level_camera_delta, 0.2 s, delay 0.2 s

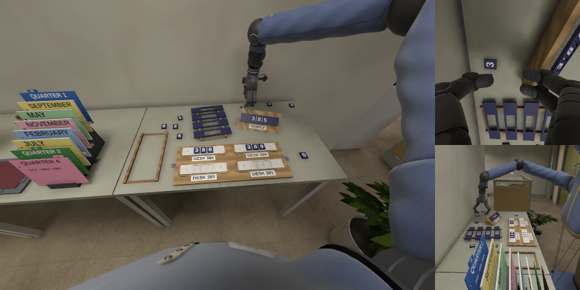R 180 508 776, -1 100 7, 7 7 -100, 47, tips 0 -35 158, 15 34 161, -15 34 160. Base. Head 1 50. Camera 606, 0 77 64, 100 0 0

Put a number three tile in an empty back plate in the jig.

R492551550502500500501t500500500i500500500m500500500 B500500500
